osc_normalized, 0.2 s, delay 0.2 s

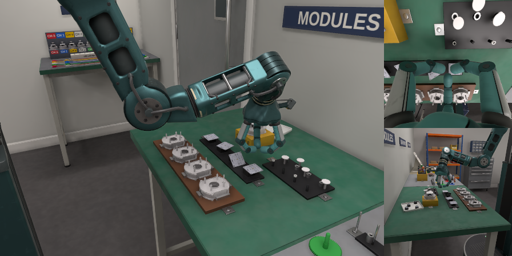R 469 -95 56, 0 0 -100, -66 -75 0, 13, tips 0 -15 136, 12 7 136, -13 7 136. Base. Camera -45 -535 429, 52 75 -42, 82 -58 -2

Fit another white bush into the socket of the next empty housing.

[0.046, -0.027, -0.033, -0.002, -0.002, 0.007, 0.83, 0.000, 0.000, 0.000, 0.000, 0.000, 0.000, 0.000, 0.000, 0.000, 0.000, 0.000, 0.000]
